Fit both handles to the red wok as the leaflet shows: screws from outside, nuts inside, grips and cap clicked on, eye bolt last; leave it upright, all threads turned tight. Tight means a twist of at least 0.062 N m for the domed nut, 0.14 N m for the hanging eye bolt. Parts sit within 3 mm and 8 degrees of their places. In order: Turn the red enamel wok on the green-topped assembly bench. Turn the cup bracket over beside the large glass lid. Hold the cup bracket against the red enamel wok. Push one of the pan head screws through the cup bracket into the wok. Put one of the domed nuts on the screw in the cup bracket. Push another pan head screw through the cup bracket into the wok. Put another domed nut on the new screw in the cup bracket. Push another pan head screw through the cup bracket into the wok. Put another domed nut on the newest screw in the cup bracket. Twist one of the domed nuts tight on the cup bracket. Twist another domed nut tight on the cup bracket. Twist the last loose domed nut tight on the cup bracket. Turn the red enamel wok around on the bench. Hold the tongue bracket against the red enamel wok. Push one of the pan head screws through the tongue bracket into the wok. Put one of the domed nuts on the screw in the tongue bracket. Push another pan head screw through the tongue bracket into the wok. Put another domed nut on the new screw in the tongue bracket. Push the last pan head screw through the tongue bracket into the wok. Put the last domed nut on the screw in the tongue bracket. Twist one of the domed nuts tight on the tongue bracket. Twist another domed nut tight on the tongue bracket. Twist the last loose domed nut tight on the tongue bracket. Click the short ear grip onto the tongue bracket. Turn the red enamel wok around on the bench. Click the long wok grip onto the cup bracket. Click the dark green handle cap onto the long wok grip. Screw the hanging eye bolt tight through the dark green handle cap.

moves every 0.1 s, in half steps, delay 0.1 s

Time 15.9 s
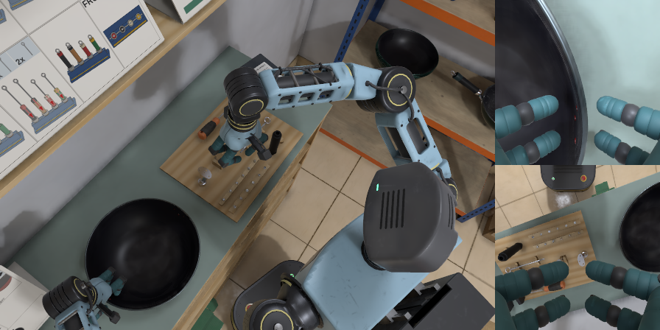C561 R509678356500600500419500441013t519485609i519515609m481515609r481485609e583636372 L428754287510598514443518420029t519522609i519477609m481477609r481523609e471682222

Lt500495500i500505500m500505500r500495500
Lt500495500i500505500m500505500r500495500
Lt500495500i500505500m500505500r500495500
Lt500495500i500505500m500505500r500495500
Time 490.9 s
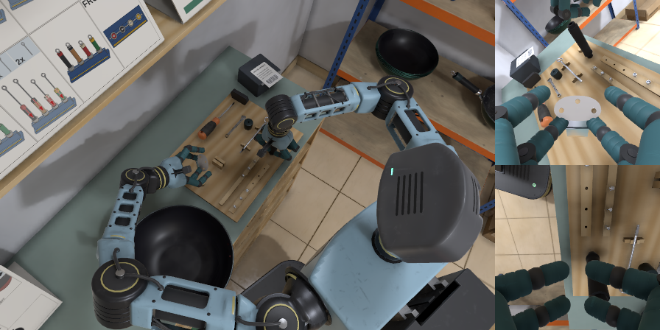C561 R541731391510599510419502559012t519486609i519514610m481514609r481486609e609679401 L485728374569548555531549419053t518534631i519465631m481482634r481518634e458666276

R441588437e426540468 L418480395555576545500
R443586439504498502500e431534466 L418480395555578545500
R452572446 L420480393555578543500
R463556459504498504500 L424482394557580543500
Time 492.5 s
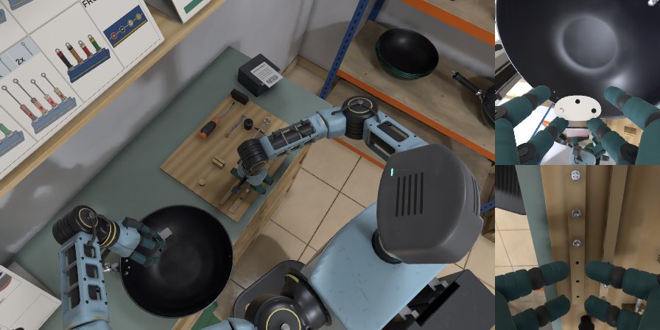C561 R525755374508599512419500559012t519486609i519514610m481514609r481486609e592689392 L460724313553584505443531576053t518534631i519465631m481482634r481518634e461664240

L628528500520542522500
L632530507517534517500
L634530511515530515500
L635530513515530515500
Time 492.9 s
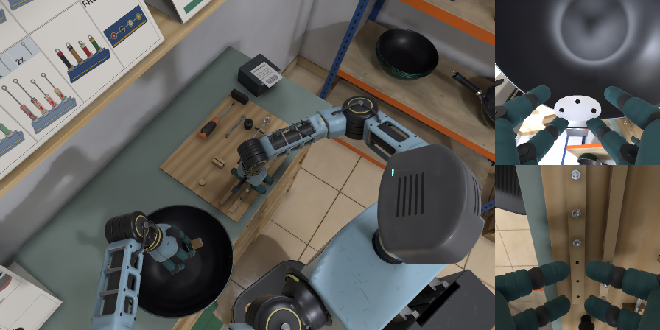C561 R525755374508599512419500559012t519486609i519514610m481514609r481486609e592689392 L479729312541591504462513592053t518534631i519465631m481482634r481518634e463666235

Re500500500 L635530513513530515500e482494545
L633530513513528515500e477490560
L615524511511524513500
L592518507509520509500
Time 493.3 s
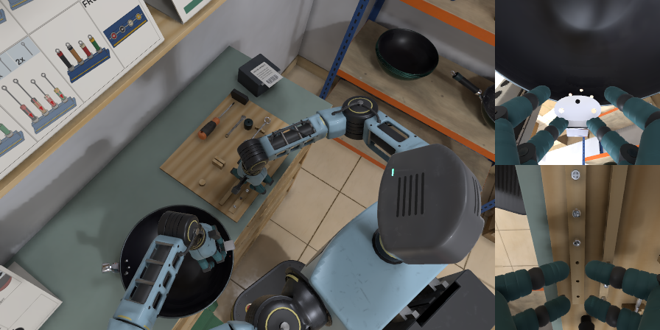C561 R525755374508599512419500559012t519486609i519514610m481514609r481486609e592689392 L500735314533594504477504597053t518534631i519465631m481482634r481518634e461666240

L558510503506512504500
L532506501
hold
hold
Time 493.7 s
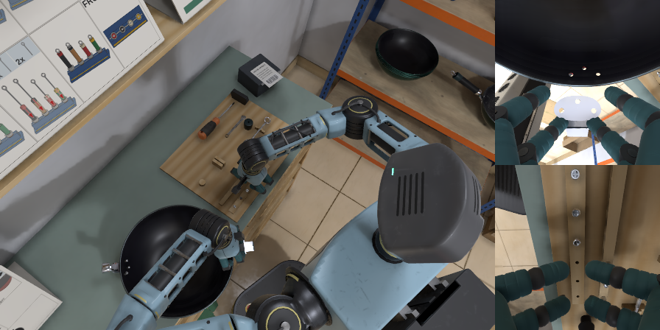C561 R525755374508599512419500559012t519486609i519514610m481514609r481486609e592689392 L511737315529595505486499599053t518534631i519465631m481482634r481518634e459665248

hold
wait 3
R504498500 L502500502
hold
hold
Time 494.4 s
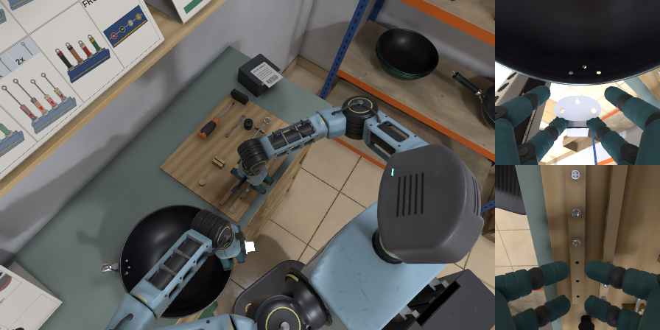C561 R525755374508599512419500559012t519486609i519514610m481514609r481486609e592689392 L511737315530595505486499599053t518534631i519465631m481482634r481518634e459665248

L504498500
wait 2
R504508500
R504520500
R504536500498498500500
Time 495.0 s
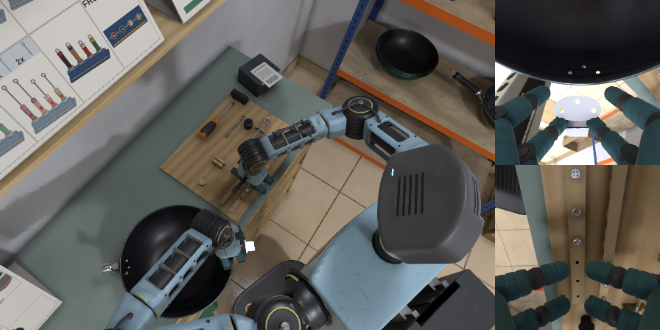C561 R525755375508599512419500559012t519486609i519514610m481514609r481486609e592689392 L511737316530595505486499599053t518534631i519465631m481482634r481518634e459665249

R504548500
R504550500
R502544500
R502532498500500502500
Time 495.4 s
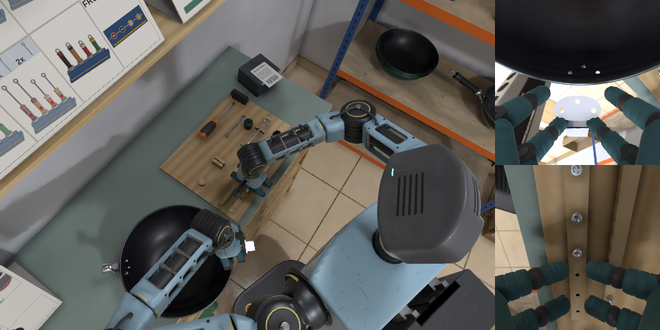C561 R525762375509599511418500558012t519486609i519514610m481514609r481486609e592692391 L511737316530595505486499599053t518534631i519465631m481482634r481518634e459665249

R502520498
hold
hold
hold
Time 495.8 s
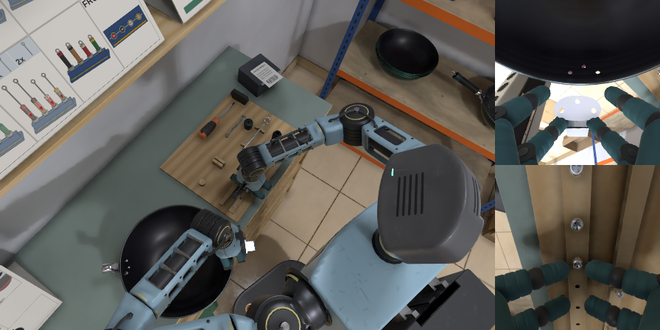C561 R525766375508599511418500558012t519486609i519514610m481514609r481486609e592694390 L511737316530595505486499599053t518534631i519465631m481482634r481518634e459665249

hold
Rt500505500i500495499m500495500r500505499
hold
Rt500505500i500495500r500505500
Rt500505500i500495500m500495500r500505500
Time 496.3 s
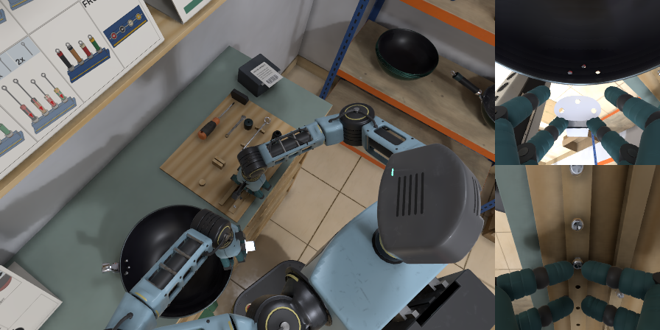C561 R525766375508599511418500558004t519490609i519510609m481510609r481489609e592694390 L511737316530595505486499599053t518534631i519465631m481482634r481518634e459665249

Rt500505500i500495500m500495500r500505500
Rt500499500i500501500r500505500
Rt500501499i500498498m500499499r500501499
Rt500502498i500495497m500498497r500503497
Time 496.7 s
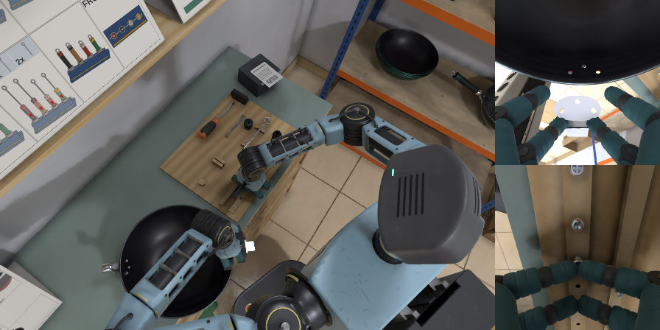C561 R525766374508599511418500558000t519493609i519508609m481507609r481493610e592694390 L511737316530595505486499599053t518534631i519465631m481482634r481518634e459665249

Rt500504498i500494497m500496496r500504496
hold
Rm500496498
hold
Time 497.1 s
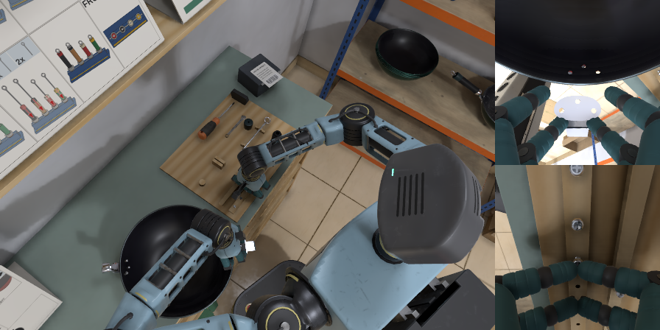C561 R525766375508599511418500558000t519493609i519508609m481506608r481494608e592694390 L511737316530595505486499599053t518534631i519465631m481482634r481518634e459665249

R502498500
R502494500
R502492500
R502488500
R502486500
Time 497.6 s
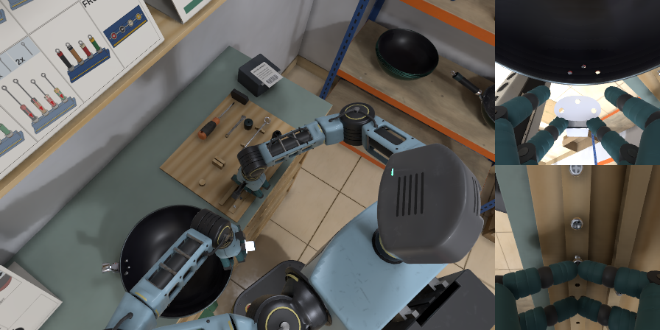C561 R525765375508599511418500558000t519493609i519508609m481506608r481494608e592693390 L511737316530595505486499599053t518534631i519465631m481482634r481518634e459665249

R504482498
R504478498
R502474498
R502472500
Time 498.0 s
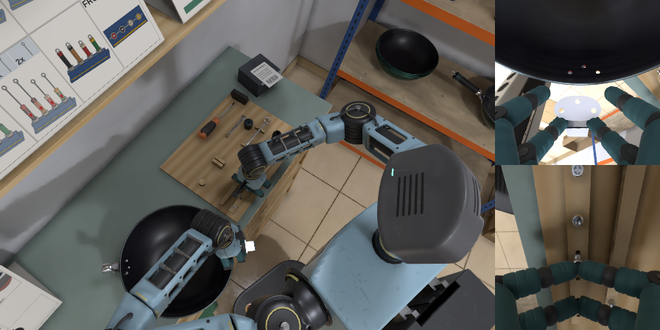C561 R525763374508599511418500558000t519493609i519508610m481506608r481494608e592693391 L511737316530595505486499599053t518534631i519465631m481482634r481518634e459665249

R502476500
R504482500
hold
hold
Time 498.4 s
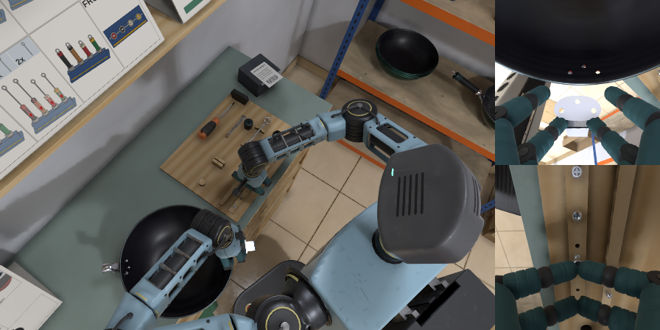C561 R525759375508599511418500558000t519493609i519508610m481506608r481494608e593691392 L511737316530595505486499599053t518534631i519465631m481482634r481518634e459665249

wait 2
Ri500494495m500498500r500502500
hold
Rm500498500r500502500
Rm500498500r500502501
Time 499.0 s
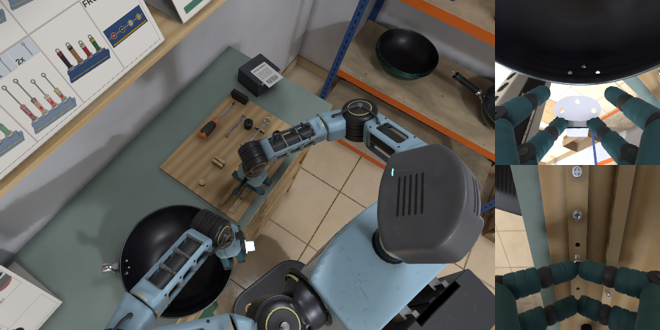C561 R525759375508599511418500558000t519493609i519508609m481506609r481494609e593691392 L511737316530595505486499599053t518534631i519465631m481482634r481518634e459665249

hold
Ri500494496
Rr500502501
hold
hold
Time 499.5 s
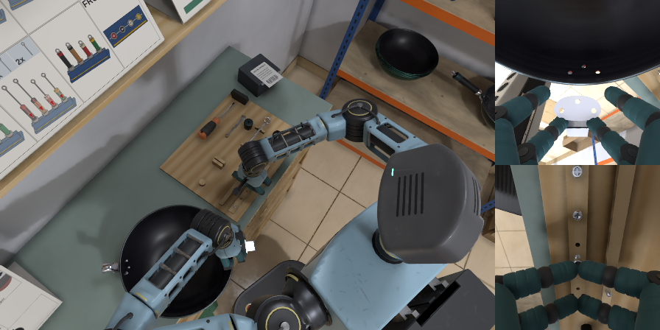C561 R525759375508599511418500558000t519493609i519508609m481507610r481494611e593691392 L511737316530595505486499599053t518534631i519465631m481482634r481518634e459665249

R502498494493498507500
R503496488487496515500
R506494478478494526500
R508494471471492536500
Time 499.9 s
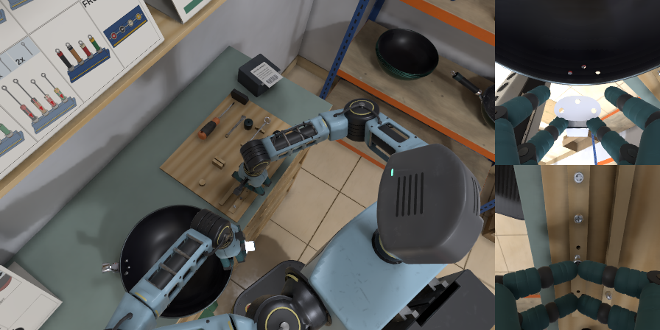C561 R525759374505600509418499557000t519493609i519508609m481507610r481494612e594691392 L511737316530595505486499599053t518534631i519465631m481482634r481518634e459665249

R507494464466492543500e587512521
R507494462464492547500e593518516
R507492462464494549500e594520508
R507494460464496549500
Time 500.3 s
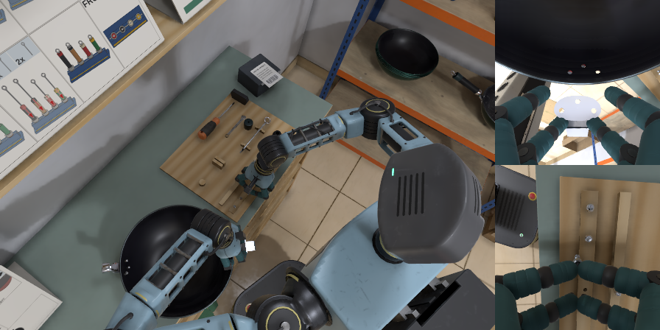C561 R525758368481598489417490554000t519493609i519508609m481506610r481494612e606693396 L511737316530595505486499599053t518534631i519465631m481482634r481518634e459665249

R507494460464496549500
R507496460466498551500
R507496460466500551500
R507496458466502551500
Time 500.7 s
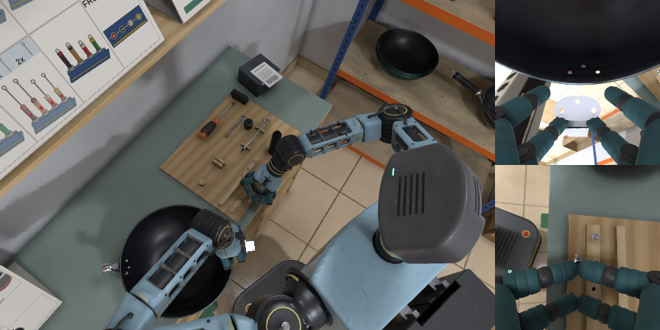C561 R525757361456585471420478556000t519493609i519508609m481506610r481494612e621698395 L511737316530595505486499599053t518534631i519465631m481482634r481518634e459665249

R507496458468504552500
R507496458468506552500
R505496458470508554500
R505496458470510554500
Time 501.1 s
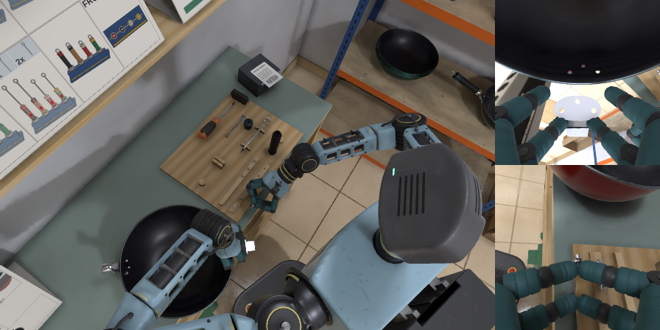C561 R526755354435564458428468562000t519493609i519508609m481506610r481494612e633702391 L511737316530595505486499599053t518534631i519465631m481482634r481518634e459665249

R503498458470514554500
R503500458472516552500
R503500458472520550500
R504500456474522550500
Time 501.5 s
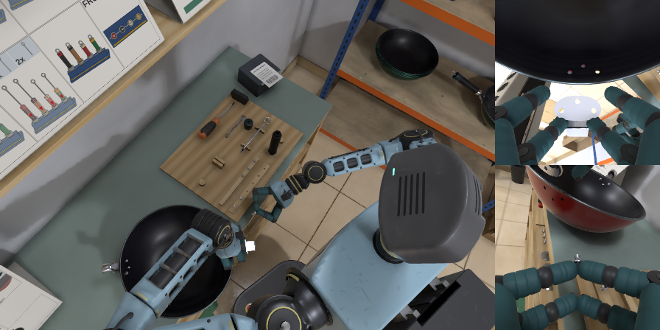C561 R526754347418535454443461572000t519493609i519508609m481506610r481494612e642709383 L511737316530595505486499599053t518534631i519465631m481482634r481518634e459665249

R506500456474524550500
R506500456474528552500
R505500458474530550500
R503500458474532550500
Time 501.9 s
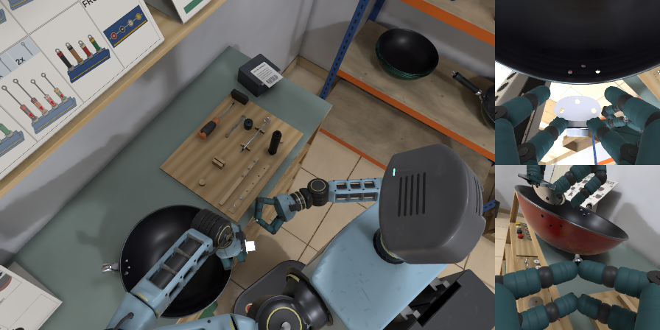C561 R526753340408505462463459584000t519493609i519508610m481506610r481494612e648724358 L511737316530595505486499599053t518534631i519465631m481482634r481518634e459665249

R504500456476534546500
R500500456476534544500
R490506453481528535500e444510373
R478512454486520525500e437506407
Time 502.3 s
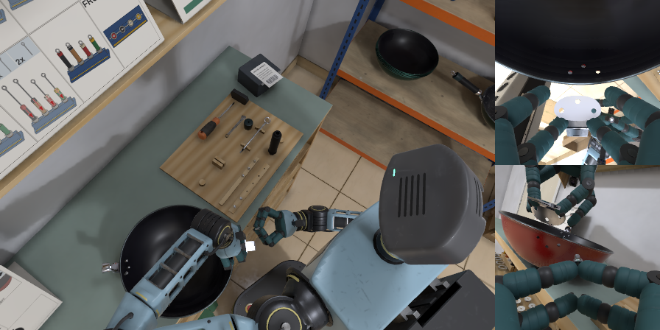C561 R526753335405481477485464592000t519493609i519508610m481506610r481494612e645730331 L511737316530595505486499599053t518534631i519465631m481482634r481518634e458665249

R466520453
R458524454
R453528456
R453528458500500500500
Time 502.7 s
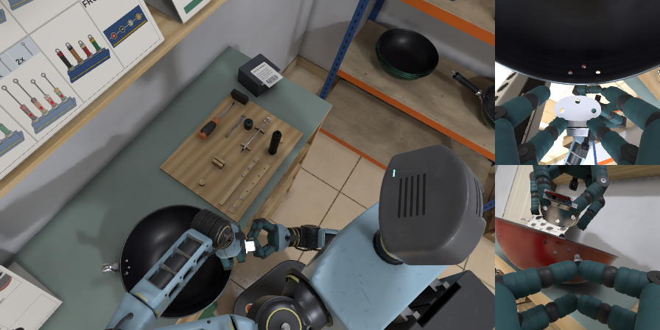C561 R521755328406469487497469595000t519493609i519508610m481506610r481494612e635731318 L511737316530595505486499599053t518534631i519465631m481482634r481518634e458665249

R459524463
R468518469
R482510480
hold
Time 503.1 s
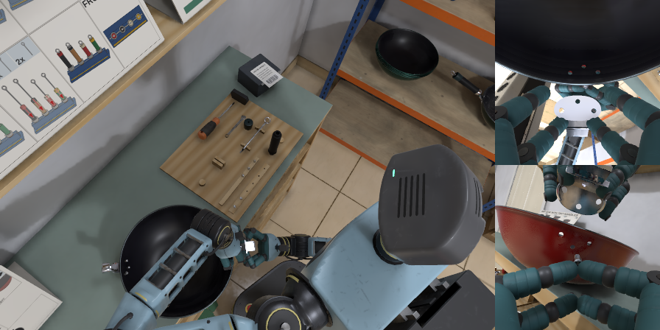C561 R513760321406469487497469595000t519493609i519508610m481506610r481494612e626732316 L511737316530595505486499599053t518534631i519465631m481482634r481518634e458665249

R500502496
hold
hold
L500506504500498500500
L497514508498496500500
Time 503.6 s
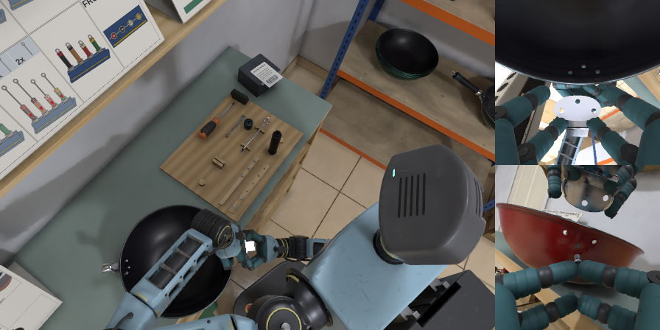C561 R513760320406469487497469595000t519493609i519508610m481506610r481494612e625732315 L511737316530595505486499599053t518534631i519465631m481482634r481518634e458665249

L493526511498494500500
L489532511498492500500
L487534507
L488532501
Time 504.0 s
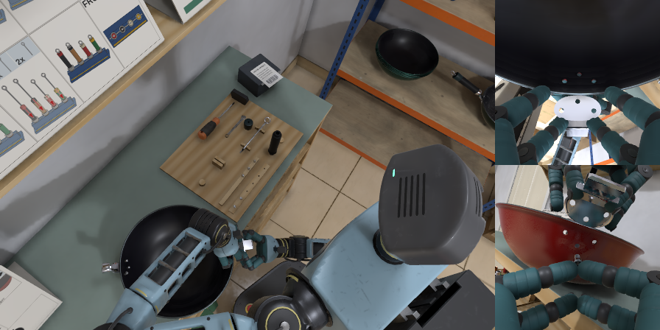C561 R513760320406469487497469595000t519493609i519508610m481506610r481494612e625732315 L510741318530595505483500598053t518534631i519465631m481482634r481518634e458665251

L490530497
L490528497
L494522498
L496516500
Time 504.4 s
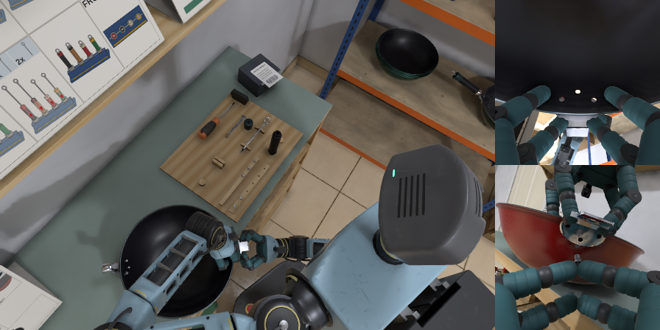C561 R513760320406469487497469595000t519493609i519508610m481506610r481494612e625732315 L508747317530595505482500598053t518534631i519465631m481482634r481518634e458667251

L500508500500500500500
hold
L502500498
hold
hold
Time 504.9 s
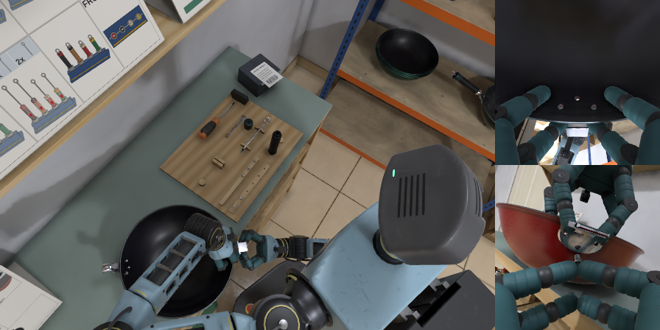C561 R513760320406469487497469595000t519493609i519508610m481506610r481494612e625732315 L507748317530595505482500598053t518534631i519465631m481482634r481518634e458668251

hold
L502500500500498500500
L502502498500498498500
L500500498
hold
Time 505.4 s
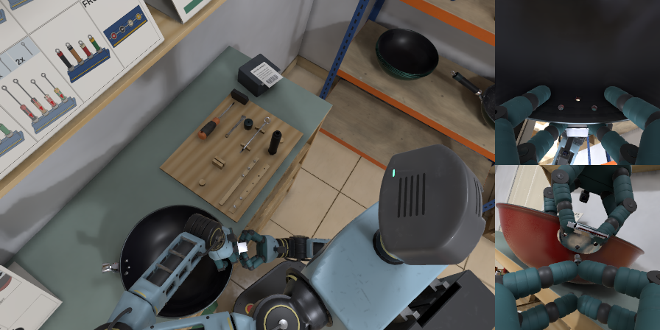C561 R513760320406469487497469595000t519493609i519508610m481506610r481494612e625732315 L507748317530595506481500598053t518534631i519465631m481482634r481518634e458668251

L500498500
L500498500
hold
hold
R498496500
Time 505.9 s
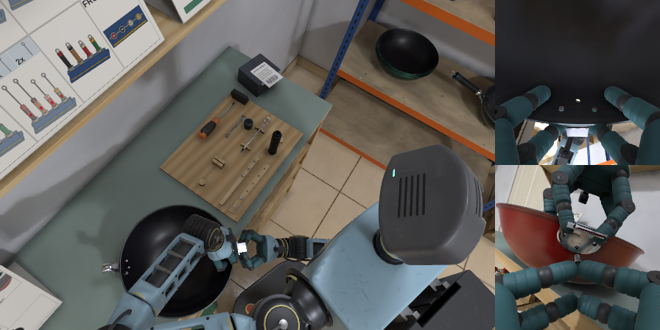C561 R513760320406469487497469595000t519493609i519508610m481506610r481494612e625732315 L507748317531595506481500598053t518534631i519465631m481482634r481518634e458668250

R494494498
R486490497502498502500
R482488495502496502500
R482490497
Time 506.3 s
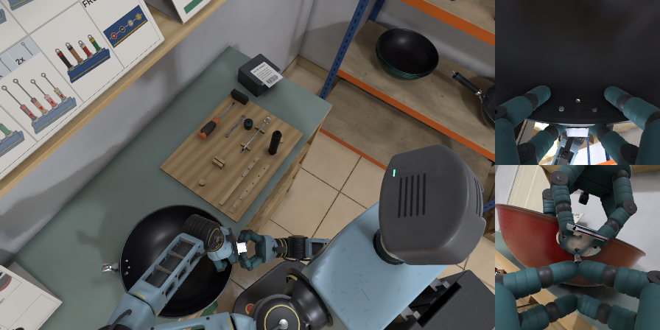C561 R511760320406469486496468595000t519493609i519508610m481506610r481494612e624732315 L507748317531595506481500598053t518534631i519465631m481482634r481518634e458668250

R484492497
R488496499
R492498499
hold
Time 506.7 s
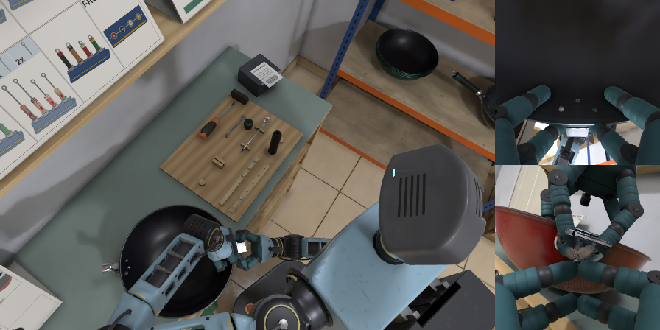C561 R508758319406468485495468595000t519493609i519508610m481506610r481494612e622732316 L507748317531595506481500598053t518534631i519465631m481482634r481518634e458668250

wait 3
R502500500
R500500500
hold
R498500500
